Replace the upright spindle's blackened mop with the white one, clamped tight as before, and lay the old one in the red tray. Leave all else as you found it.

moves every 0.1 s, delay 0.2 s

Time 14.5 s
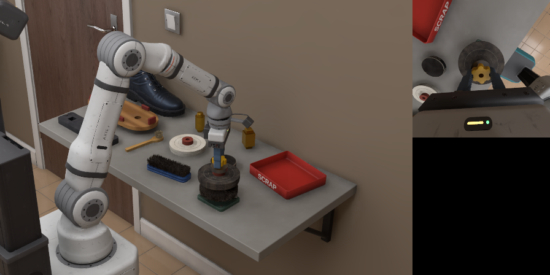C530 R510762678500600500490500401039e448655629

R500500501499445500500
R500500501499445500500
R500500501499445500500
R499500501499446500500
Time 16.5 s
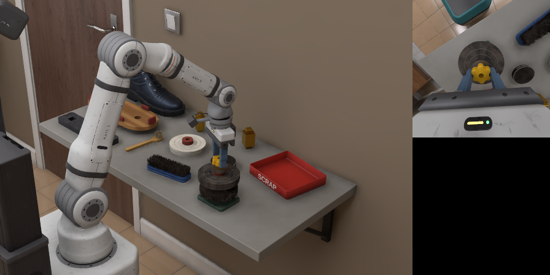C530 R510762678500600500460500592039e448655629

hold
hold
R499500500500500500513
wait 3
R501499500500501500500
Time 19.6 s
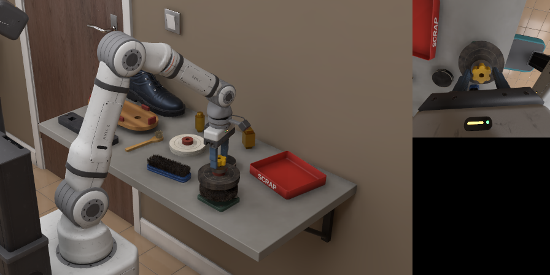C530 R510762678500600500442500418052e448655629

R500500500500555499500
R500500500500554499500
R500499500500540500500
R500500500500519500500
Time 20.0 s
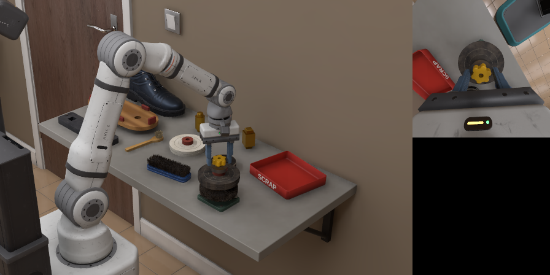C530 R510762678500600500401500485052e448655629

R500500499500505500500
R499500500500500500480
hold
R500500500
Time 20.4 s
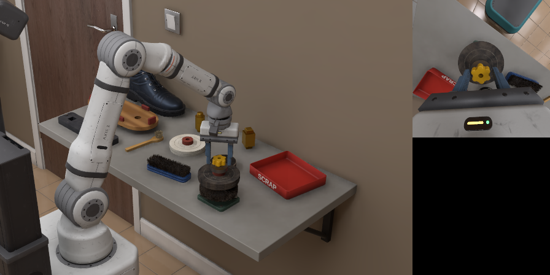C530 R510762678500600500401500512052e448655629

hold
hold
hold
hold
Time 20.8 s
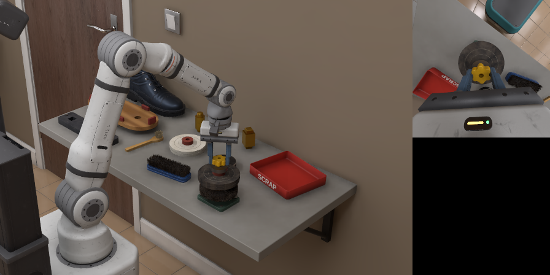C530 R510762678500600500401500511040e448655629

R499499500500486500500
R499499500500465500490
R499499500500450500500
R499499500500446500500
R499499500500445501500
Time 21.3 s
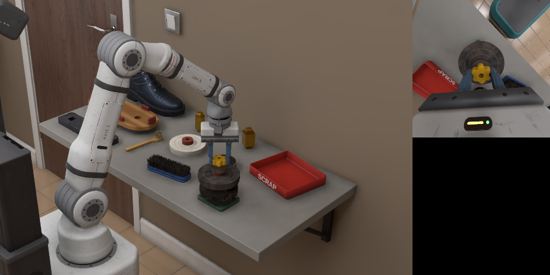C530 R510762678500600500401500488040e448655629

R499499500500445501500
R499499500500445500500
R500499500500446500500
R500499500499446501500
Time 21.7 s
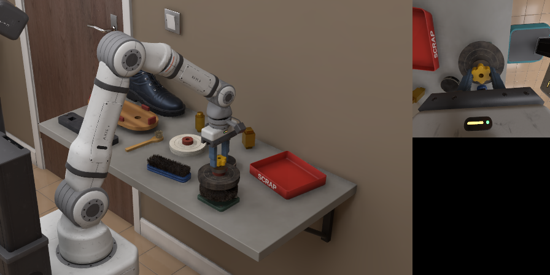C530 R510762678500600500440500420040e448655629

R500499500499445500500
R500499500499445500500
R500499500499445500500
R500499501499445500500
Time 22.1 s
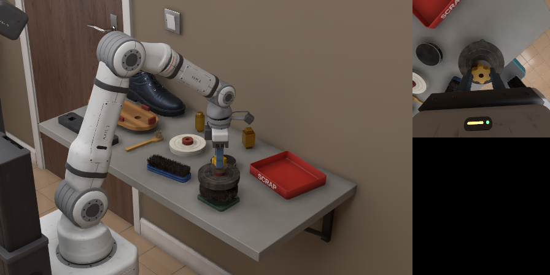C530 R510762678500600500516500401040e448655628

R500499501499445500500
R500499501499445500500
R499499501499446500500
R499499501499446500500
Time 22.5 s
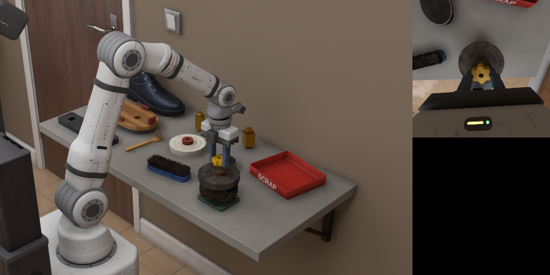C530 R510762678500600500582500443040e448655628

R499499501499445500500
R499499501499445500500
R499499501500445500500
R499499501500445500500
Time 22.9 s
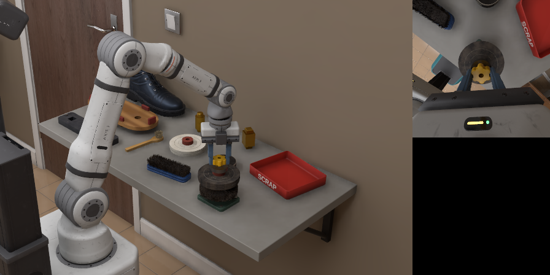C530 R510762678500600500598500520040e448655629

R499499501500445500500
R499499501500445500500
R499499501500445500500
R498499501500446500500
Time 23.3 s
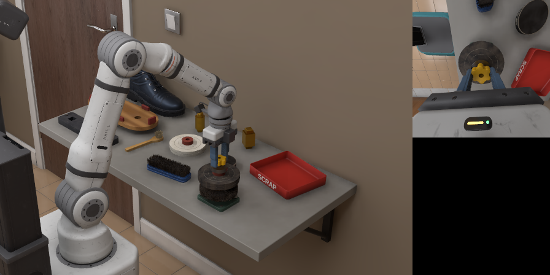C530 R510762678500600500553500585040e448655629

R498499501500446500500
R498499500500459500500
R498500500500480500500
hold
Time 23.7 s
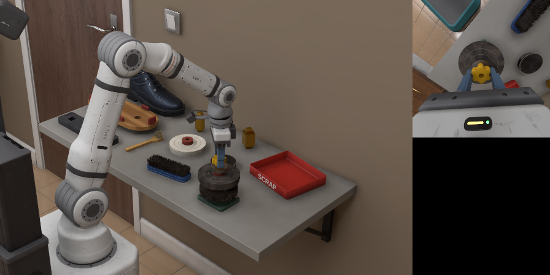C530 R510762678500600500477500597040e448655629

hold
R499500500500500500500
hold
hold
hold
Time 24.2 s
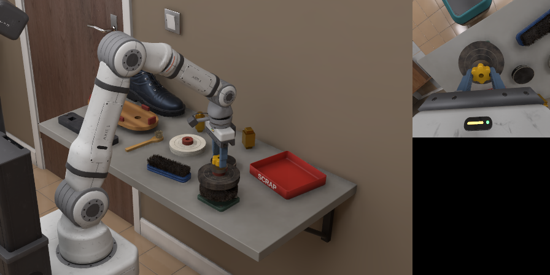C530 R510762678500600500459500591040e448655629

hold
R499500500500500500512
hold
hold
R500499500500501500500
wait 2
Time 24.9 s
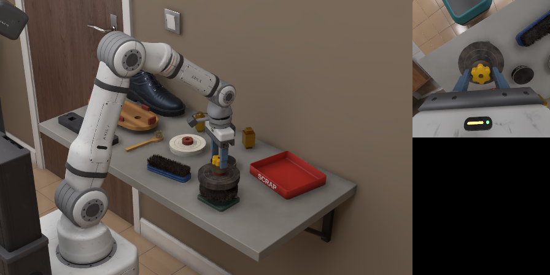C530 R510762678500600500459500591052e448655629

R500500500500511500500
R500500500500532500500
R499500500500548499500
R499500500500554499500
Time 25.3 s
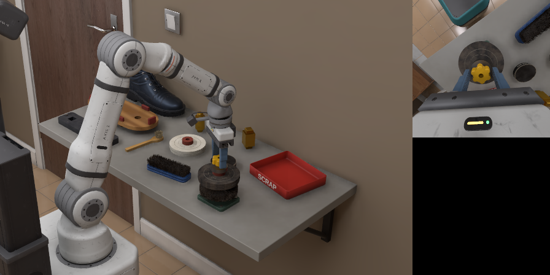C530 R510762678500600500471500596052e448655629

R499500500500554500500
R500500500500554500500
R501500500500555500500
R500499500500555500500
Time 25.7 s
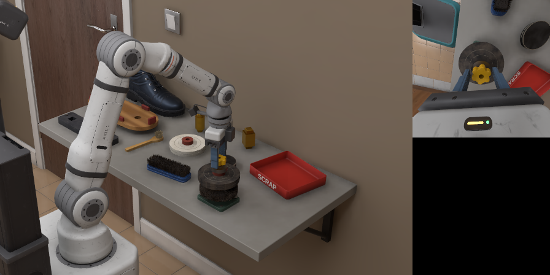C530 R510762678500600500547500588052e448655629

R500500500500555500500
R500500500500555500500
R500500500500554500500
R500500500500554499500
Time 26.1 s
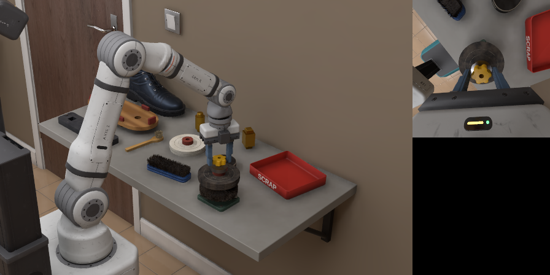C530 R510762678500600500596500527052e448655629

R500500500500555499500
R499499500500555500500
R500499499501555500500
R500500500500555500500
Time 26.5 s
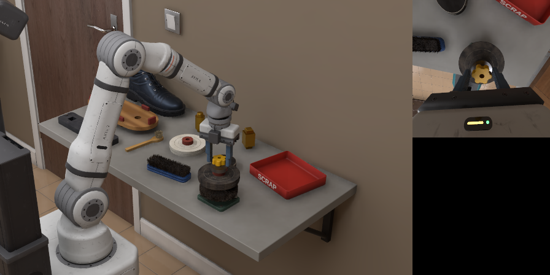C530 R510762678500600500586499449052e448655629

R500500500500554500500
R500500500500554500500
R500500499500555500500
R500500500500555500500
